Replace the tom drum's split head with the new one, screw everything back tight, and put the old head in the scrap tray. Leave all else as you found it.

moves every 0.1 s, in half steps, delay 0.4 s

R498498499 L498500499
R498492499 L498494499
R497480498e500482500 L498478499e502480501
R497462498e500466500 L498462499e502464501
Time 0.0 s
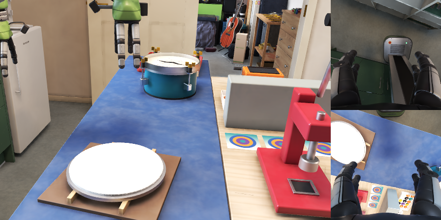C524 R476559467500600500479500598126t518426647i518574647m482574647r482426647e407513437 L369585515500600500521500402126t518574647i518426647m482426647r482574647e298549502

R497450498e502454501 L498452499e502456501
R497450498e502452501 L497452498e502456501
R498458499e502456501 L498456499e500456500
R498470499e502466501 L498470499e500466500
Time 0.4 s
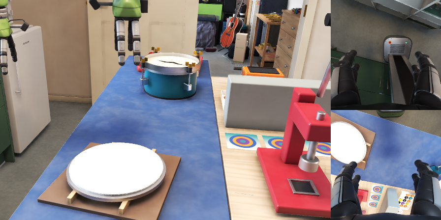C524 R476556467500600500479500598126t518426647i518574647m482574647r482426647e407511437 L369582515500600500521500402126t518574647i518426647m482426647r482574647e298547502

R498486499 L498486499
hold
hold
hold
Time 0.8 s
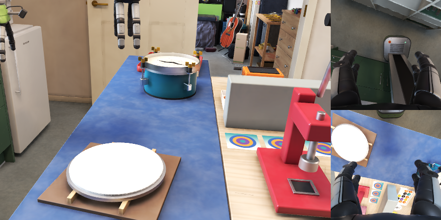C524 R476546467500600500479500598126t518426647i518574647m482574647r482426647e407501437 L369572515500600500521500402126t518574647i518426647m482426647r482574647e298537502

hold
R497502498t500503500i500497500m500497500r500503500 L508500498t500497500i500504500m500504500r500496500
R497506498t500509500i500491500m500491500r500509500 L523498497t500491500i500509500m500509500r500491500
R498514496t500512500i500488500m500488500r500512500 L546498493500498500500t500488500i500512500m500512500r500488500
R498520496500498500500t500510500i500489500m500489500r500511500 L567498489t500490500i500511500m500511500r500489500e562494517
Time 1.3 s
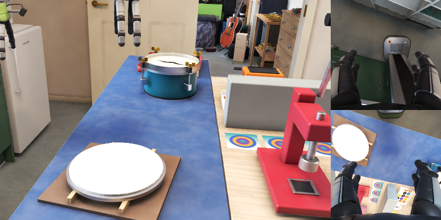C524 R476545467500600500479500598126t518426647i518574647m482574647r482426647e407500437 L369572515500600500521500402126t518574647i518426647m482426647r482574647e298535502

R498530496t500507500i500489500m500489500r500511500 L584496488501498498500t500493500i500511500m500511500r500489500
R496534495501496498500t500505500i500489500m500489500r500511500 L594494487t500494500i500511500m500511500r500489500
R494544491500496500500t500505500i500489500m500489500r500511500 L600496486499498497500t500495500i500511500m500511500r500489500
R495542492500496500500t500506500i500489500m500489500r500511500 L601494484499496497500t500494500i500511500m500511500r500489500
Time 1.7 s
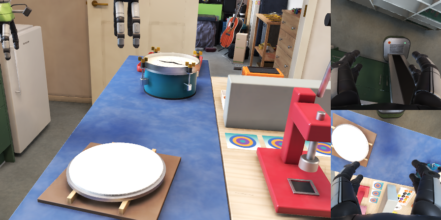C524 R476547466500600500479500598114t518435647i518565647m482565647r482435647e407501436 L375572515500600500522500402114t518565647i518435647m482435647r482565647e304536504

R495542492t500508500i500489500m500489500r500511500 L600494486t500493500i500511500m500511500r500489500
R494540494500498500500t500508500i500489500m500489500r500511500 L600494486499498497500t500492500i500511500m500511500r500489500
R496532495501498498500t500509500i500489500m500489500r500511500 L597494487499498497500t500491500i500512500m500512500r500488500
R494530494t500509500i500488500m500488500r500512500 L594494487499498497500t500491500i500512500m500512500r500488500
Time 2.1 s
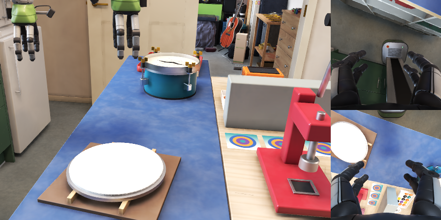C524 R475555465500600500476500597092t518444647i518551647m482551647r482449647e405506436 L395571512499600500523500403092t518556647i518449647m482449647r482551647e323535507

R494524494500498500500t500509500i500488500m500488500r500512500 L583494490500498496500t500491500i500512500m500512500r500488500
R495520497t500509500i500487500m500487500r500513500 L571496492500498496500t500491500i500513500m500513500r500487500
R497516498500498500500t500512499i500488499m500488499r500512499 L556496492t500488500i500512500m500512500r500488500
R497514498t500512499i500494499m500494499r500506499 L542496493499498497500t500488500i500506500m500506500r500494500
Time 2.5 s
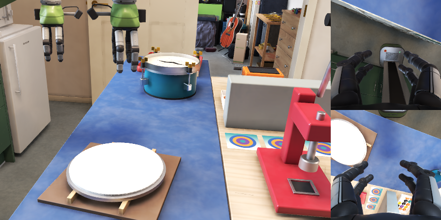C524 R475563464500600500474500597069t518454647i518538647m482538647r482462647e404511435 L416571510498600500525500403069t518547647i518462647m482462647r482538647e344534508

R497506498t500512500i500496500m500496500r500504500 L526496495t500487500i500504500m500504500r500496500
R496502500t500505500i500499500m500499500r500501500 L515498498t500496499i500506498m500506498r500494498
R496500500t500507498i500485496m500485496r500515496 L505498499t500487495i500522491m500522491r500478491
Rt500502500i500499500m500499500r500501500 Lt500495500i500501500m500501500r500499500
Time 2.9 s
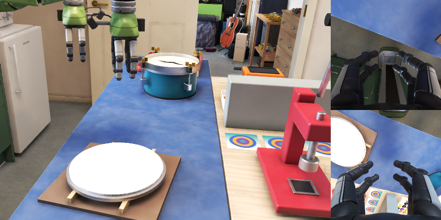C524 R475569464500600500473500596042t518466647i518524647m482524647r482476647e403514434 L433570508499600500527500404042t518534647i518477647m482477647r482523647e360532507

Rt500504499i500495498m500495498r500505498 Lt500491498i500508497m500508497r500492497
Rt500515496i500484493m500484493r500516493 Lt500502502i500489504m500489504r500511504
Rt500502501i500504501m500504501r500496501
hold
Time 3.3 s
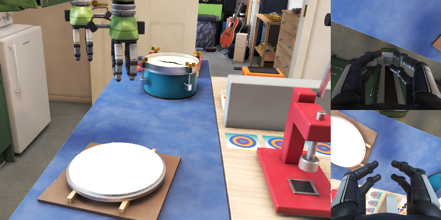C524 R474570463500600500473500596025t518477646i518518646m482518646r482482646e403515434 L437570507500600500527500404019t518522645i518487644m482487644r482513644e364532507

R497498498
R495496497 L496498500
hold
hold
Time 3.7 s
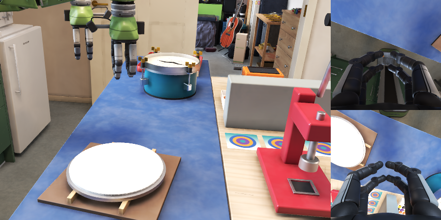C524 R474570463500600500473500596003t518488644i518507642m482507643r482493643e403515434 L437570507500600500527500404017t518518646i518485646m482485646r482515646e364532507

hold
hold
B502504499
B505511496
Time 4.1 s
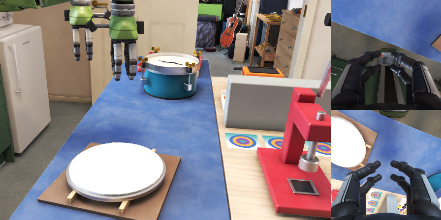C524 R474570463500600500473500596021t518481647i518519646m482519646r482481646e403515434 L437570507500600500527500404022t518519646i518481646m482481646r482519646e364532507

B509518494
B513526491
B517533489
R499500509 B521540487
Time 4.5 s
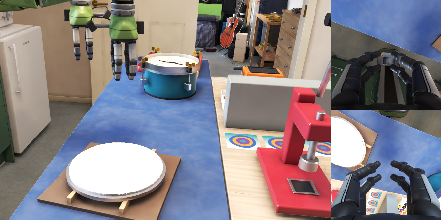C524 R474570463500600500473500596022t518481647i518519646m482519646r482481646e403515434 L437570507500600500527500404022t518519646i518481646m482481646r482519646e364532508

B524545485
B526550483
B528554482
B530558481
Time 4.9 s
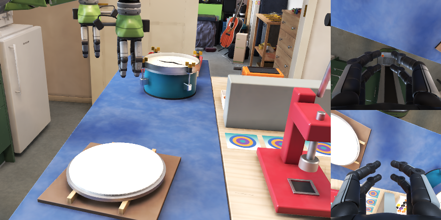C524 R478570472500600500476500597022t518481647i518519646m482519646r482481646e406515444 L442570517500600500524500403022t518519646i518481646m482481646r482519646e368532518

B532560480
B532562479
B533563479
B533563479
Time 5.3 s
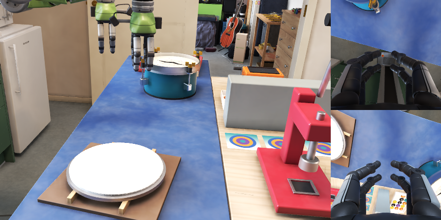C524 R486570488500600500481500598022t518481647i518519646m482519646r482481646e411515462 L452570535500600500519500402022t518519646i518481646m482481646r482519646e378532539

B532561479
B531559480
B529556481
B527553483
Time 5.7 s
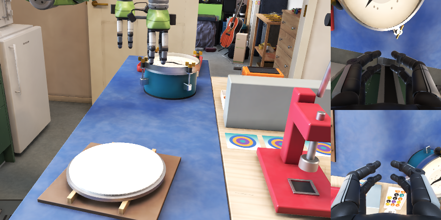C524 R496570507500600500487500599022t518481647i518519646m482519646r482481646e420515486 L466570556500600500513500401022t518519646i518481646m482481646r482519646e391532564

B525548484
B522542486
B518536488
B515529490
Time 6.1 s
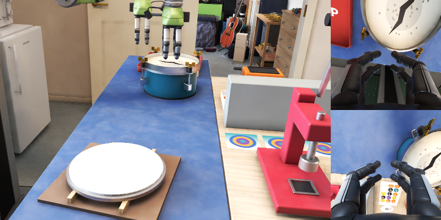C524 R507570524500600500493500600022t518481647i518519646m482519646r482481646e430515507 L479570575500600500507500400022t518519646i518481646m482481646r482519646e406532587

B512522492
B508515495
B503507498
hold
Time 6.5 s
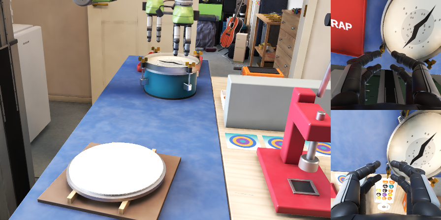C524 R515570536500600500497500600022t518481647i518519646m482519646r482481646e437515523 L490570587500600500503500400022t518519646i518481646m482481646r482519646e417532603

hold
hold
hold
hold
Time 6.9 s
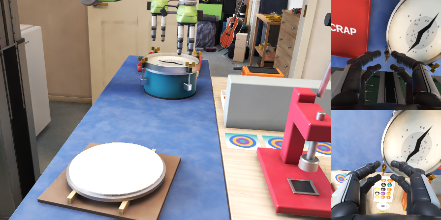C524 R517570539500600500499500600022t518481647i518519646m482519646r482481646e440515528 L493570591500600500502500400022t518519646i518481646m482481646r482519646e421532609

hold
hold
hold
hold
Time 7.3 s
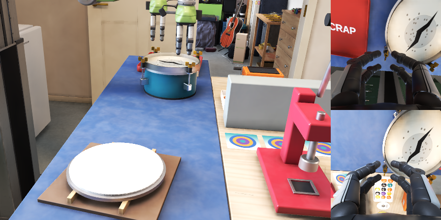C524 R517570538500600500499500600022t518481647i518519646m482519646r482481646e440515528 L492570590500600500502500400022t518519646i518481646m482481646r482519646e421532609

hold
hold
hold
hold
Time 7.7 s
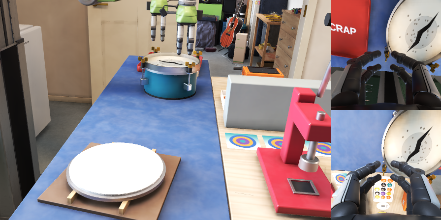C524 R517570539500600500498500600022t518481647i518519646m482519646r482481646e440515528 L492570590500600500502500400022t518519646i518481646m482481646r482519646e421532609

hold
hold
hold
R495498501 L493498500 B502502498
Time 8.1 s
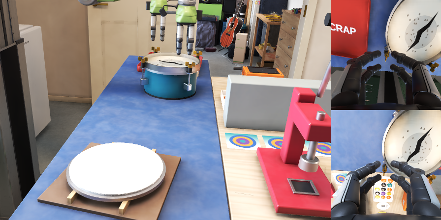C524 R517570538500600500499500600022t518481647i518519646m482519646r482481646e440515528 L492570590500600500502500400022t518519646i518481646m482481646r482519646e421532609

R491498504500498500500 L487498502500498500500 B504504495
R490500505 L486500503 B505505493
R492500505500498500500 L488500504500498500500 B505505494
R493498503500498500500 L490498501500498500500 B504504496
L493498500
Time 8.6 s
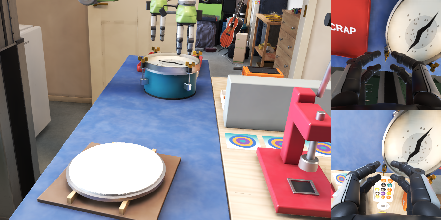C524 R517570538500600500499500600022t518481647i518519646m482519646r482481646e441515528 L492570590500600500502500400022t518519646i518481646m482481646r482519646e421532609

hold
hold
hold
hold
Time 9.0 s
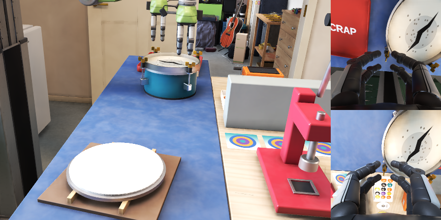C524 R517570539500600500499500600022t518481647i518519646m482519646r482481646e441516529 L493570590500600500502500400022t518519646i518481646m482481646r482519646e422532611

hold
hold
hold
hold
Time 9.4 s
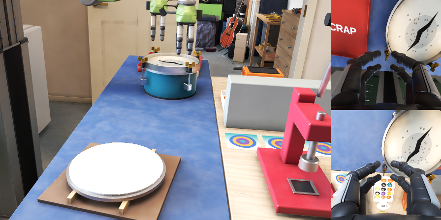C524 R517570538500600500499500600022t518481647i518519646m482519646r482481646e440516529 L492570590500600500502500400022t518519646i518481646m482481646r482519646e422532611

hold
hold
hold
hold
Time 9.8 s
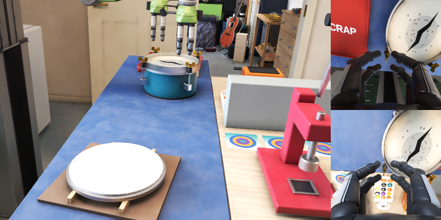C524 R517570538500600500499500600022t518481647i518519646m482519646r482481646e441516529 L493570590500600500502500400022t518519646i518481646m482481646r482519646e422532611

hold
hold
R501506498t500501500 L503506499i500501500m500501500r500499500
R505512496500502500500t500508497i500489496m500489496r500511496 L509512496500502500500t500492497i500512496m500512496r500488496
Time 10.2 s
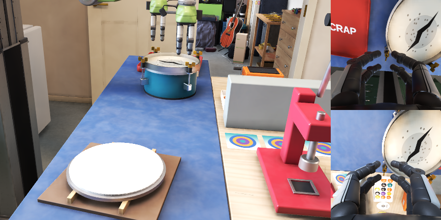C524 R517570538500600500499500600022t518481647i518519646m482519646r482481646e441516529 L492570590500600500502500400022t518519646i518481646m482481646r482519646e422532611

R508514495t500503500i500499500m500499500r500501500 L512514496t500498500i500502500m500502500r500498500
R508512495t500506498i500493498m500493498r500507498 L511512497500502500500t500494498i500508497m500508497r500492497e511500497
R502508497t500513494i500482492m500482492r500518492 L505508499t500485494i500521490m500521490r500479490e505498499
Rt500501500i500499500m500499500r500501500 Lt500500501i500501500m500501500r500499500e503500499
Rt500493503i500507504m500507504r500493504 Lt500506503i500491504m500491504r500509504
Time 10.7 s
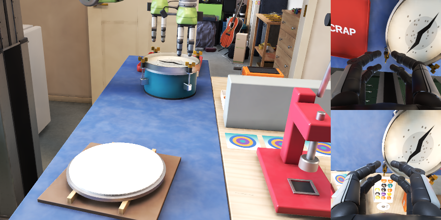C524 R518571538500600500499500600017t518484646i518517646m482517646r482483646e441516529 L493571590500600500501500400017t518517646i518484646m482484646r482516646e423533610

hold
hold
Li500497501
Ri500501500m500501500r500499500
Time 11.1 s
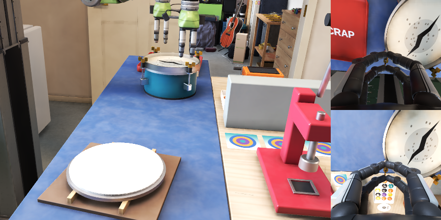C524 R519573537499600500500500600000t518492643i518506642m482507642r482493642e442517529 L496573589499600500500500400000t518509643i518496642m482494642r482506643e424533610

hold
L497500501
R497506498501492498500 L496506502500492500500
R497514498501486498500 L496514502498486499500
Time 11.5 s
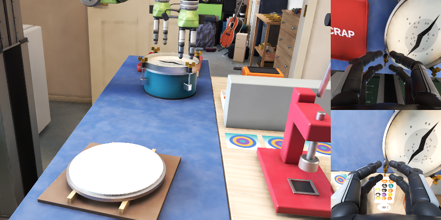C524 R519573537500600500500500600015t518484647i518515647m482515647r482485647e442517529 L495573590500600500500500400015t518515646i518485646m482485646r482515646e424533610

R497524498500486500500 L496522502499488497500
R497528498498490499500 L497528501501492498500
R497524498 L497526501500494500500
R497518498500494500500 L497518501500492500500
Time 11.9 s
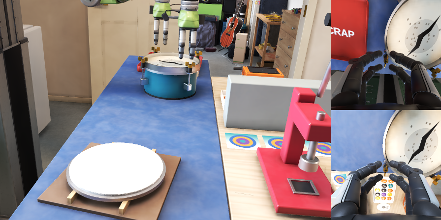C524 R519574537500600500497500600016t518484647i518516647m482516647r482484647e442517529 L495574590499600500503500400015t518515646i518484646m482485646r482515646e424534610

R499510495500468500500 L497508505500470500500
R501502491500440500500 L495502509500442500500
R502498489500428500500 L493498512500428500500
R502496489500426500500 L493498512500426500500
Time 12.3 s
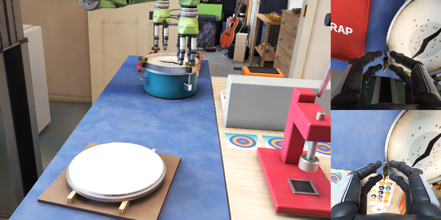C524 R519579537500600500490500599016t518484647i518516647m482516647r482484647e441520529 L495579590500600500510500400015t518516646i518484646m482485646r482515646e423538611

R503498490501426498500 L492498509500426500500
R505498491501426498500 L490498508500426500500
R506498494498426499500e508494498 L489498507500426500500e493502503
R508498495498426499500e514480499 L489500507500426500500
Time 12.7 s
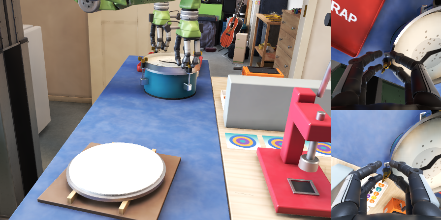C524 R519581535500600500455500589016t518484647i518516647m482516647r482484647e442518528 L495581592500600500545500410015t518516646i518484646m482485646r482516646e423540611

R509498496500424500500m500498499r500502499e514484499 L487500506500424500500
R508498498500426500500 L486500503500422500500m500502500r500498500
R507498500500436500500r500502499 L485500502500410500500
R506496501498448499500 L484498500500396500500
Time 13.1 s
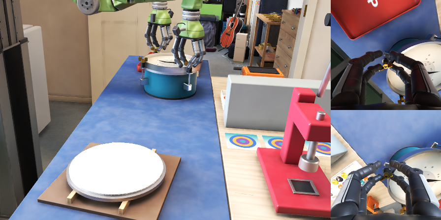C524 R521581533500600500415500552016t518484647i518516647m482517647r482483647e443517527 L493581593500600500585500447015t518516646i518484646m482483647r482517647e421541612

R504496500499452497500m500498500 L482498496499390502500
R503496502501454498500r500502500e509504501 L484498492499390502500m500503499
R503496502500454500500 L486498489499390502500
R503498502500454500500 L487498487500390500500r500499499
